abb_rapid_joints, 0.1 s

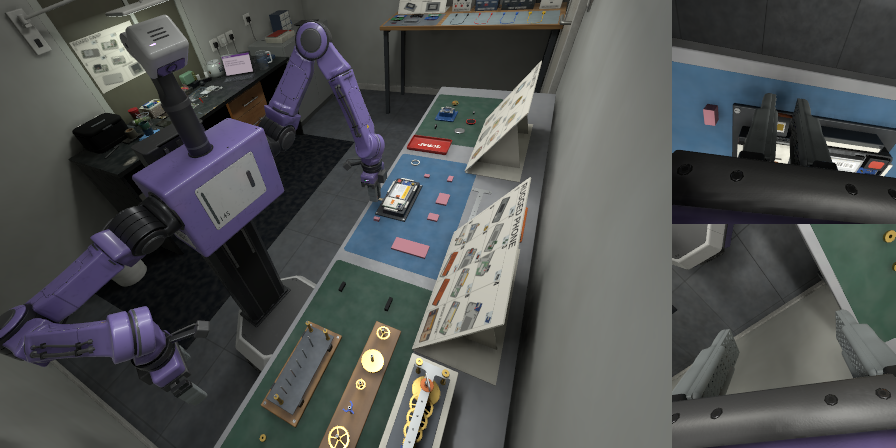R joints 148 99 43 127 43 129 -90, 368 -390 142, 0 0 -100, 97 -25 0, 94. L joints 163 28 -23 133 -38 -27 26, 342 386 39, 4 0 -100, -15 99 0, 18. Torso joints 713. Base. Camera 836 -328 801, -50 49 -71, 79 60 -14
T_ROB_R: MoveAbsJ [148.4,99.1,42.6,127.2,43.3,129.5,-90.5], vmax, fine, tool0;
T_ROB_R: g_MoveTo 94.0;
T_ROB_L: MoveAbsJ [163.3,27.9,-23.1,133.3,-37.8,-27.3,25.8], vmax, fine, tool0;
T_ROB_L: g_MoveTo 17.7;
Set_torso [712.6];
Set_base [0.0,0.0,0.0];

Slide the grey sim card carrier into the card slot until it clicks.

T_ROB_L: MoveAbsJ [163.3,28.4,-23.4,132.8,-37.7,-27.7,25.4], vmax, fine, tool0;
T_ROB_L: g_MoveTo 7.9;
